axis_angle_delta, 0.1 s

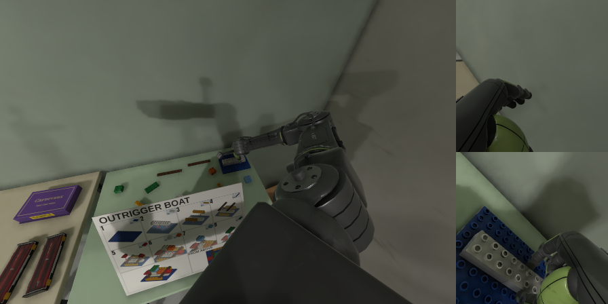R 409 -555 26, -12 -18 -98, 80 -60 1, 15, tips 16 25 124, 20 65 125, 7 45 63, -10 43 56, -22 42 51. L 573 166 557, 41 -84 -37, -89 -45 3, 96, tips 15 12 123, 21 -106 124, 4 -106 125, -13 -107 122, -28 -104 102. Base. Head -50 46. Camera 71 -59 690, 45 -53 -72, -76 -64 0

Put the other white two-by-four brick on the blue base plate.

right position: -0.2 0.4 -1.2; rotation: 0.50 0.67 0.54 1.1; gripper: 0.0; thumb: 0.2 2.5 -0.8; index: -0.1 -2.4 -0.9; middle: 0.0 0.0 0.0; ring: 0.0 -0.1 0.0; little: 0.0 0.0 0.0
left position: 0.1 -0.1 0.0; rotation: 0.98 0.22 0.03 0.1
base: 0.0 0.0 0.0
